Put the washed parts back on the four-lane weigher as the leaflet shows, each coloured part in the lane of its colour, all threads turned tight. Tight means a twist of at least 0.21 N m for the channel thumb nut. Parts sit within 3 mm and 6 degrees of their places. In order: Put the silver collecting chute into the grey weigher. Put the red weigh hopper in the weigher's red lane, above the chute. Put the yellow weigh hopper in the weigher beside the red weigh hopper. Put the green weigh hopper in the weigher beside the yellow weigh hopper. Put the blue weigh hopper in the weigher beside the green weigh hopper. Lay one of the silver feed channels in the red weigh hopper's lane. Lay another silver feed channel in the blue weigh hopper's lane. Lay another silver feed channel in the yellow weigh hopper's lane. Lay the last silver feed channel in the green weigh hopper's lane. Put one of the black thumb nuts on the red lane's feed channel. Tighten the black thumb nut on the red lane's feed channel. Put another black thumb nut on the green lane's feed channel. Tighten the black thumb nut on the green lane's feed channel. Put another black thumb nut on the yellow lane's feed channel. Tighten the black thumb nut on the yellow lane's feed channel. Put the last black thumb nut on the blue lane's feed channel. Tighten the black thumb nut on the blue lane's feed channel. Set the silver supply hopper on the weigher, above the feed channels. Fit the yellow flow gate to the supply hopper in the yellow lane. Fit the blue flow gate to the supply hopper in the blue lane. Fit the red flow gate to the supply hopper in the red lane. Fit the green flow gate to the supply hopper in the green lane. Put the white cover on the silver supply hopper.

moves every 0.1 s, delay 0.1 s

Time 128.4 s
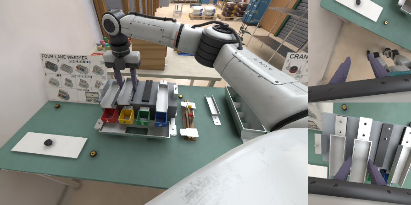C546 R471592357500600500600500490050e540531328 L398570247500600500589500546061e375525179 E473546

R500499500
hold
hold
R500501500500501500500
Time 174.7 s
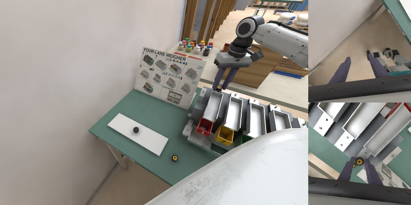C546 R582596365500600500400500495037e618539300 L398570247500600500589500546061e375525179 E473546

R500500500500500500494
R500500500500500500494
R500500500500500500494
R500500500500503500500
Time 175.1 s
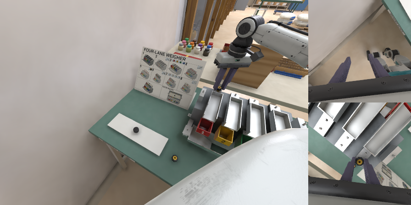C546 R582596365501600500400501496029e618539300 L398570247500600500589500546061e375525179 E473546

R500501500500521500494
R500501500500541500500e502497499
R500501500500550500500
R500501500500552500500
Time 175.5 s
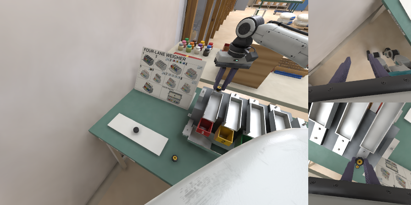C546 R582596365500600500407501536028e618538300 L398570247500600500589500546061e375525179 E473546

R500501500500552500500
R500501500501552500500
R500501500501552500500
R500501500500552500500
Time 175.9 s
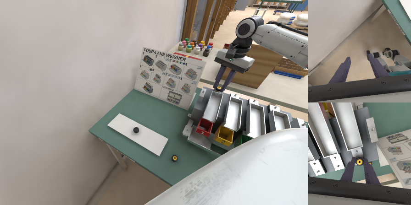C546 R582596365500600500459500591028e618539300 L398571247500600500589500546061e375525179 E473546

R500501500500553500500
R500501500500553500500
R500501500500552500500
R500501500500552500500
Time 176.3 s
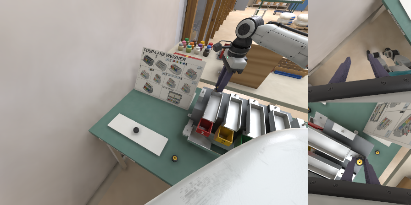C546 R582596365500600500536500593028e618539300 L398571247500600500589500546061e375525179 E473546

R500501500500552500500
R500501500500552500500
R500501500500552500500e501496498 Le501500500
R500501500500552500500
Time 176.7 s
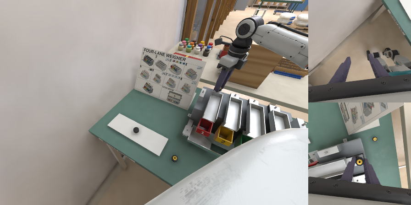C546 R582596365500600499591500540028e618538300 L398570247500600500589500546061e375525179 E473546

R500501500500552500500
R500501500500552500500
R500501500500552500500
R500501500500552500500
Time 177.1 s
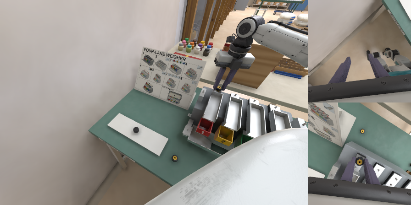C546 R582596365500600500593500464028e618538300 L398570247500600500589500546061e375525179 E473546

R500501500500552500500
R500501500500552500500
R500501500500552500500
R500501500500552500500
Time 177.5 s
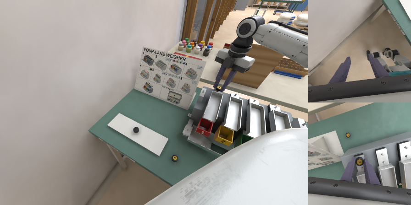C546 R582596365500600500541500409028e618538300 L398570247500600500589500546061e375525179 E473546

R500501500500552500500
R500501500500552500500
R500501500500552500500
R500501500500549500500
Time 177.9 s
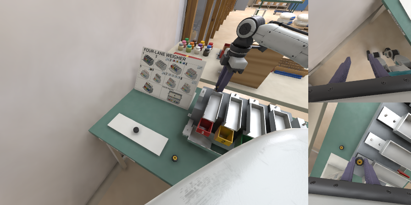C546 R582596365500600500464500407028e618538299 L398570247500600500589500546061e375525179 E473546

R500501500500531500500
hold
hold
R500500500500500500500
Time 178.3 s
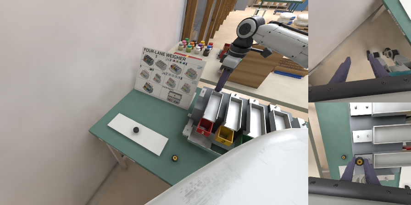C546 R582596365500600500433500426028e618539299 L398570247500600500589500546061e375525179 E473546

hold
R500500500500500500510
R500500500500500500509
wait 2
R500500500500496500500
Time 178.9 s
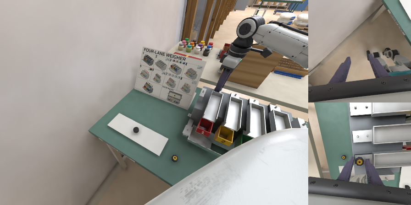C546 R582596365500600500432500426037e618539299 L398570247500600500589500546061e375525179 E473546

R500500500500478500500
R500500500500459500500
R500500500500450500500
R500500500500448500500e501497501
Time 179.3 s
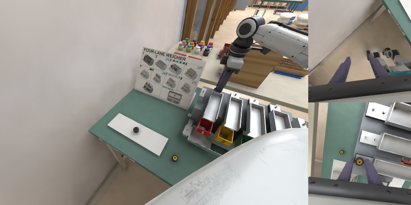C546 R582596365500600500478500403037e618539299 L398570247500600500589500546061e375525179 E473546

R500500500500448500500
R500500500500448500500
R500500500500448500500
R500500500500448500500
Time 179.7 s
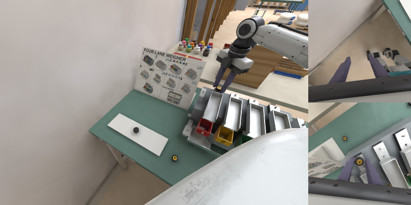C546 R582596365500600500553500415037e618538299 L398571247500600500589500546061e375525179 E473546

R500500500500448500500
R500500500500448500500
R500500500500448500500
R500500500500448500500
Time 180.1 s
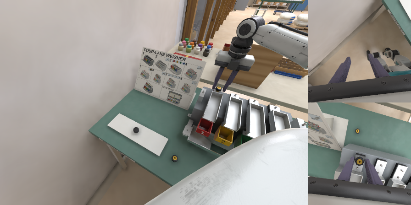C546 R582596365499600500597501478037e618539299 L398571247500600500589500546061e375525179 E473546

R500500500500448500500
R500500500500448499500
R500500500500448499500
R500500500500448500500
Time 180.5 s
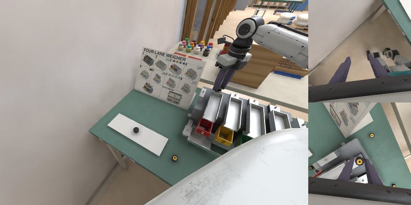C546 R582596365500600500585500553037e618539300 L398570247500600500589500546061e375525179 E473546

R500500500500448500500e501496499 Le501500500
R500500500500448500500
R500499500500448500500
R500501500500451500500
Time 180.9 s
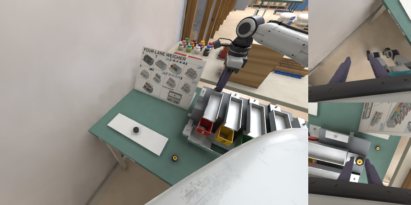C546 R582596365500600499522500597037e618538300 L398570247500600500589500546061e375524179 E473546

R500501500500469500500
R500500500
hold
hold
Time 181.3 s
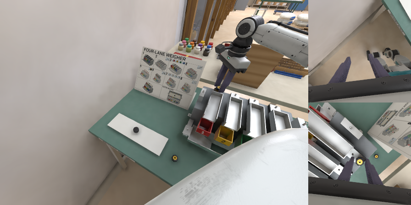C546 R582596365501600500495500600037e618538300 L398570247500600500589500546061e375524179 E473546

R500500500500500500494
hold
hold
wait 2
R500500500500500500494
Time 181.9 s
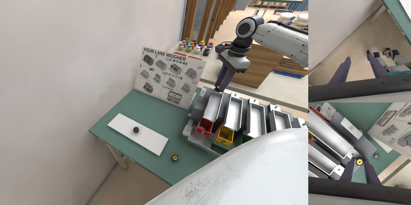C546 R582596365501600500495500600031e618538300 L398570247500600500589500546061e375524179 E473546

hold
hold
R500500500500504500494
R500500500500522500500
R500501500500542500500
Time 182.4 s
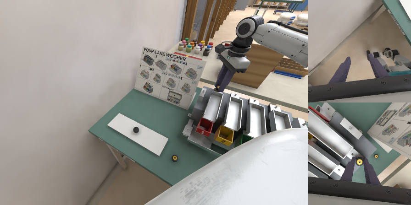C546 R582596365501600500502500600029e618538300 L398570247500600500589500546061e375524179 E473546

R500501500500551500500
R500501500500552500500
R500501500500552500500
R500501500500553500500
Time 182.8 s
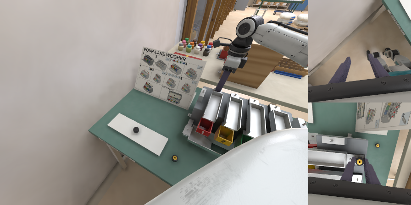C546 R582596365500600499569500572029e618538300 L398570247500600500589500546061e375524179 E473546

R500501500500553500500
R500501500500552500500
R500501500500552500500
R500501500500553500500
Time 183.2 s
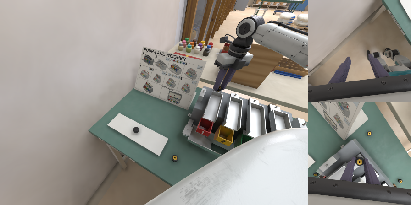C546 R582596365500600499600500501029e618538300 L398570247500600500589500546061e375524179 E473546

R500501500500553500500
R500500500500553500500
R500500500500553500500e502497499
R500500500500552500500
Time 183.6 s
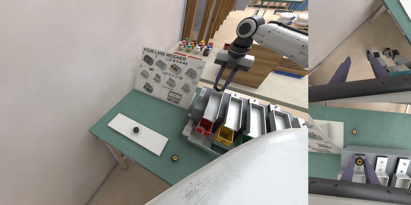C546 R582596365500600500571500429029e618538300 L398570247500600500589500546061e375524179 E473546

R500500500500552500500
R500500500500550500500
R500500500500532500500
hold
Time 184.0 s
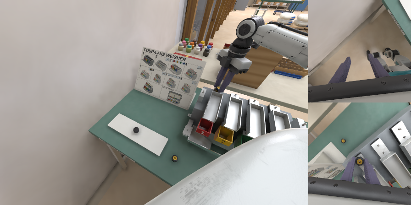C546 R582597365500600500507500400029e618539299 L398570247500600500589500546061e375524178 E473546

hold
hold
R501500500500501500513
hold
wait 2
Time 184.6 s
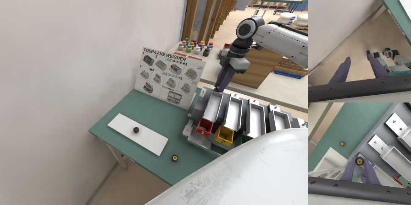C546 R582597365500600500503500400037e618538299 L398570247500600500589500546061e375524178 E473546

R500500500500501500500
hold
hold
hold
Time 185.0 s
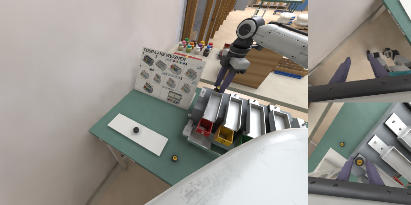C546 R582597365500600500502500400042e618538299 L398570247500600500589500546061e375524178 E473546

R500493500
R500487501500497500500
R500486504501488499500
R501489508501477498500
R503492512501466497500
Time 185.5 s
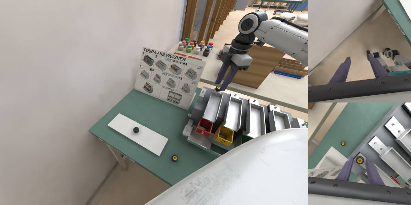C546 R582592366500600501514501401042e617538301 L398570247500600500589500546061e375524179 E473546

R504495515502459497500
R504497516502456497500e496498506
R504500516503454497500e498497505
R504505517503453497500e498499503
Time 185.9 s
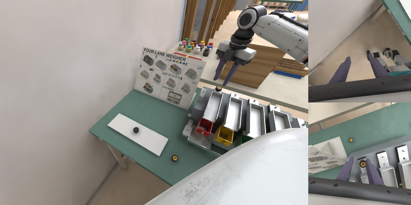C546 R584590372503600505569501427042e615538304 L398570247500600500589500546061e375525178 E473546

R504511517503453498500
R502516517504453499500
R502521517504453499500
R502525516504453500500
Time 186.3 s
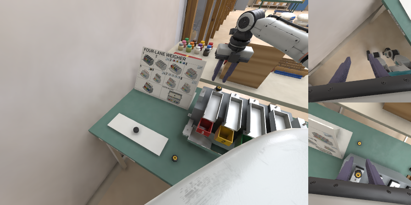C546 R585595380500599511599501490042e615539304 L398570247500600500589500546061e375524179 E473546

R501530516504453501500
R502536516504454501500
R502541515504454502500
R501544514504454503500
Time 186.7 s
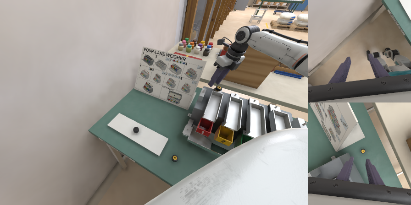C546 R586609387489599512582502557042e612543307 L398570247500600500589500546061e375524179 E473546

R501545514504456503500
R501542512503462502500
R501538509503471501500e473516519
R501530504502483500500e481511512
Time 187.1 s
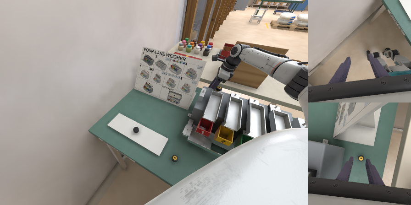C546 R586628392478597506535502593042e601551314 L398570247500600500589500546061e375524178 E473546

R501521502
R501512500
hold
hold
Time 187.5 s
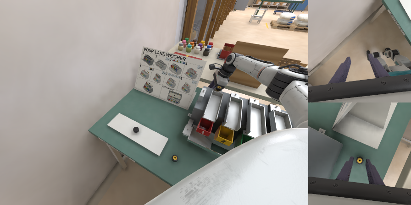C546 R587636393478597505526501597042e598553316 L398570247500600500589500546061e375524179 E473546

hold
R500506501500499500500
R500512501
R500514500
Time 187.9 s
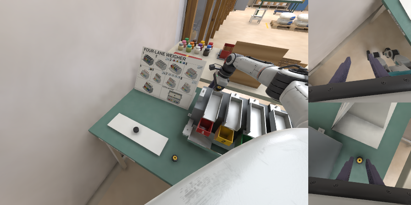C546 R587638393478597505525500597042e596554317 L398570247500600500589500546061e375524179 E473546

R501511500
R500507500
hold
hold
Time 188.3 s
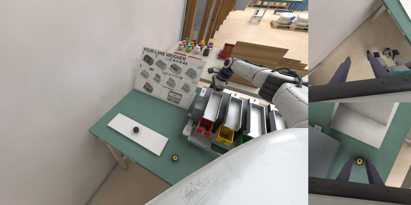C546 R587642393478597505525500597042e595556317 L398570247500600500589500546061e375524179 E473546

hold
R500499500501500500494
hold
hold
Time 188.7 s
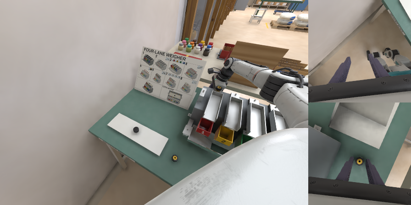C546 R587641393478597506525499597042e596556317 L398570247500600500589500546061e375524179 E473546

hold
R500501500499500500494
hold
R500500500500500500494
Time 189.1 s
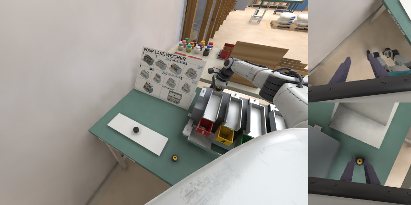C546 R587642393478597505525500597030e595556317 L398570247500600500589500546061e375524179 E473546

hold
R500500500500500500494
R500500500
hold
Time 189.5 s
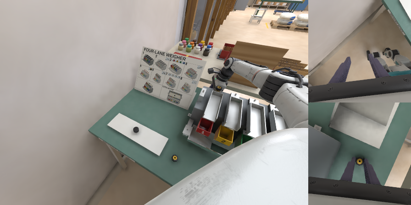C546 R587642393478597505525500597029e595556317 L398570247500600500589500546061e375524179 E473546

hold
R500493500
R500485500
R500477500
R500470500
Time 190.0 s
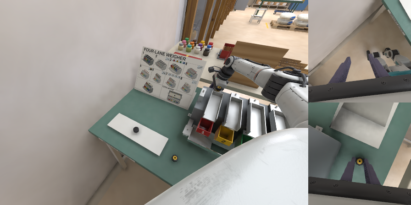C546 R587637393478597506525500597029e598553316 L398570247500600500589500546061e375524179 E473546

R500459500
R500450500500500500500
R500445500
R499444499e506478499
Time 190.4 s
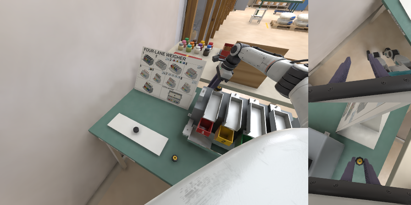C546 R587618393478597506525500597029e603546314 L398570247500600500589500546061e375524179 E473546

R499443499
R500443499
R495445498500499500500
R488448496500498500500
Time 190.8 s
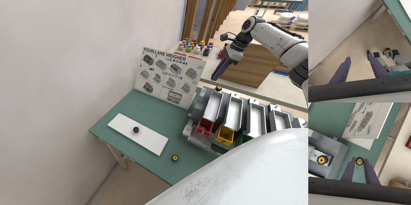C546 R587593393478597506525500597029e603537314 L398570247500600500589500546061e375524179 E473546

R475458489499495500500
R461470483499492500500
R452486480500491500500
R450498479500491500500e502500498
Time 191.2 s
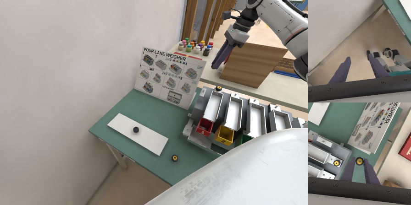C546 R574577387478598504517499599029e603535315 L398570247500600500589500546061e375524179 E473546

R454503480499491501500
R460503483499492501500
R470504487499494501500
R480502491500496501500
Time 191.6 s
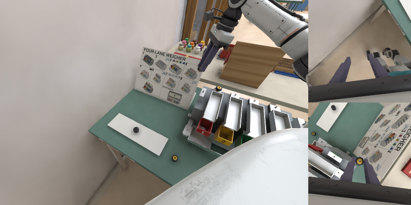C546 R555578379478598501505500600029e602535315 L398570247500600500589500546061e375524179 E473546

R490501496500498501500
R497500499
hold
hold
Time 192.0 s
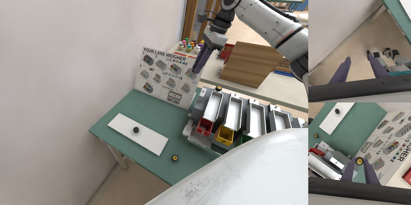C546 R551578378477597501502500600029e602536315 L398570247500600500589500546061e375524179 E473546

B500500503
B500500513
B500500527
R498500500 L499500499 B500500540
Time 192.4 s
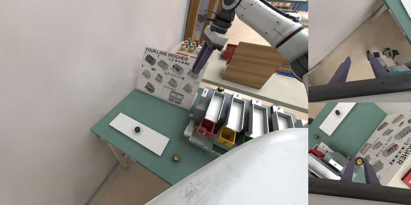C546 R551578378477597501502500600029e602536315 L398570247500600500589500546061e375524178 E473546

B500500552
B500500561
R499500500 L500500499 B500500568
B500500572
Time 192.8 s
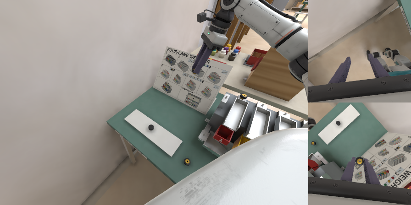C546 R551578378477597500502500600029e602536316 L398570247500600500589500546061e375524178 E473546

B500500573
B500500571
B500500567
B500500560
